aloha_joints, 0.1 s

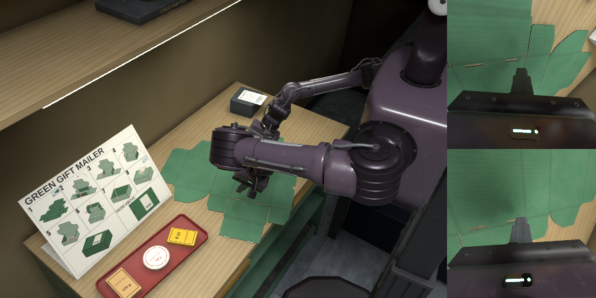R joints 29 49 -52 89 -46 -24 -9, 525 -206 59, 35 27 -89, 88 23 42, 0. L joints 81 6 -127 90 -45 -35 94, 471 -7 59, 45 -5 -89, 87 24 42, 0. Torso joints 874. Base. Camera 64 793 1076, 37 -63 -68, -87 -50 -1
[1.417, 0.106, -2.216, 1.564, -0.779, -0.604, 1.641, 0.00, 0.514, 0.847, -0.910, 1.551, -0.796, -0.427, -0.166, 0.00, 0.874, 0.000, 0.000, 0.000]

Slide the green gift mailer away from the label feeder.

[1.331, 0.115, -2.202, 1.496, -0.727, -0.638, 1.555, 0.00, 0.493, 0.818, -0.936, 1.485, -0.725, -0.409, -0.226, 0.00, 0.874, 0.000, 0.000, 0.000]
